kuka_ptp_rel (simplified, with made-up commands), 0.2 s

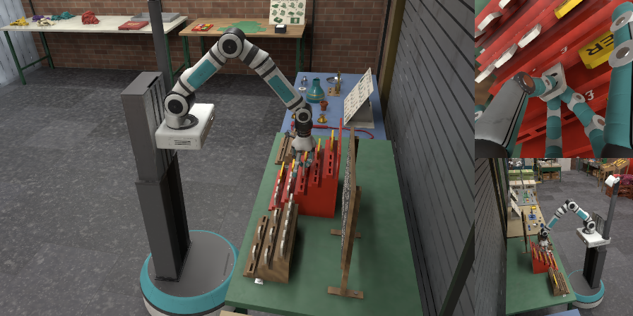R joints 2 38 103 -1 36 4, 610 -27 179, 6 -2 -100, 99 -9 6, 5, tips 0 -10 146, 94 -30 144, 6 9 146, -6 9 146, -100 -33 140. Torso joints 796. Base. Camera 569 -1501 1144, -15 83 -54, 99 15 -5

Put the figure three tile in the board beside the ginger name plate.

PTP_REL {A1 -0.01, A2 0.66, A3 -0.14, A4 -0.02, A5 -0.52, A6 0.03}
GRIP(0.0)
